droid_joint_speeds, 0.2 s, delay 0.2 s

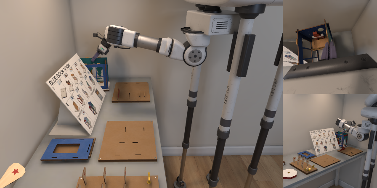R joints 19 102 101 86 119 85 -99, 662 -528 168, 65 -12 -75, -18 -98 0, 2. Torso joints 633. Base. Camera 746 857 588, -26 -86 -45, -96 29 0

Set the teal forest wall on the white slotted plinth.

[0.00, -0.03, 0.03, 0.00, 0.03, -0.02, -0.02, 1.00, 0.000, 0.000, 0.000, 0.00]
